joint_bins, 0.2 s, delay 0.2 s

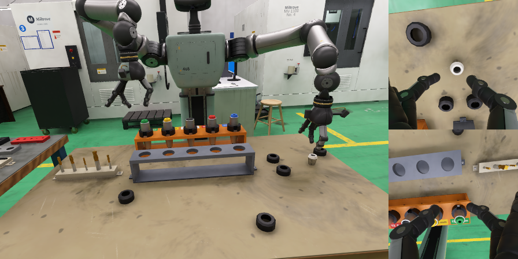R joints 135 38 -126 107 -73 31 -118, 514 -234 273, 1 2 -100, 1 -100 -2, 44, tips 0 -32 144, 23 99 133, 0 30 146, -23 103 129. L joints 112 55 -130 87 -68 13 -68, 546 435 89, 0 -1 -100, 99 -14 0, 44, tips 0 32 145, 23 -103 129, 0 -30 147, -23 -99 133. Torso joints 676. Base. Camera 1265 -28 450, -93 0 -36, 2 100 -5

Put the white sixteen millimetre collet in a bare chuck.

130 129 119 123 132 129 121 89 128 128 128 128 128 128 128 128 128 128 128 128 128 128 128 128 128 128 128 88 128 128 128 128 128 128 128 128 128 128 128 128 127 128 128 128
